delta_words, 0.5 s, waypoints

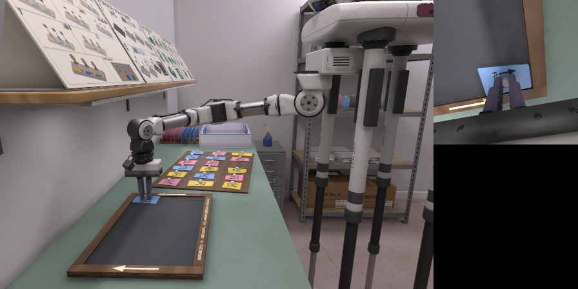R -239 379 855, 0 100 0, -100 0 3, 12. Base. Camera 410, 0 23 97, 100 1 0

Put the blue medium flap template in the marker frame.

R left 3 down 1 away 3 cw 1 open 14 B500500500
